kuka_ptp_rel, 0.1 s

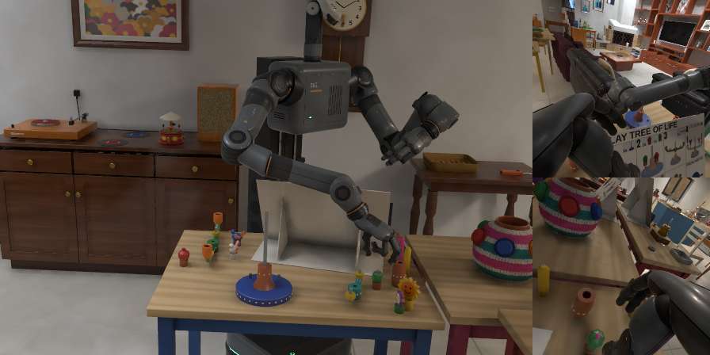R joints 21 56 -43 99 51 -39 26, 585 -228 116, -5 19 -98, 95 30 1, 54, tips 17 12 124, 27 82 124, 6 82 124, -13 40 66. L joints 32 12 -17 108 78 -96 16, 456 -50 356, -62 -36 -69, -51 86 1, 54, tips 17 -11 124, 27 -82 125, 6 -82 124, -13 -40 67. Torso joints 735. Base. Camera 1455 -1453 754, -72 64 -28, 66 75 3

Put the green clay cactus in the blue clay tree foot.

R: PTP_REL {A1 -0.39, A2 -1.16, A3 -0.61, A4 -1.51, A5 -0.86, A6 1.14, A7 -0.37}
R: GRIP(52.0)
R: SET_middle({middle_x 0.0, middle_y -1.1, middle_z 0.1})
